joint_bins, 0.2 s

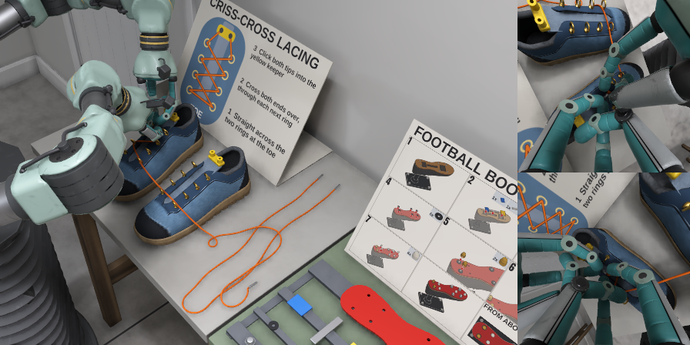R joints 112 13 -102 108 -120 63 45, 510 106 137, 42 43 -80, -60 -52 -60, 18, tips 0 24 115, 12 7 146, -12 7 146. L joints 103 36 -92 86 -88 99 -125, 518 119 139, -14 -42 -90, -78 -51 36, 12, tips 0 -28 102, 4 -6 145, -5 -5 145. Torso joints 202. Base. Camera 461 -954 1000, 18 69 -70, 97 -26 0

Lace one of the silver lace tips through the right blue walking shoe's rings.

128 128 128 128 128 128 128 7 128 128 128 120 123 126 136 123 126 128 128 128 128 128 128 128 41 128 128 128 128 128 128 128 128 128 128 128 128 128
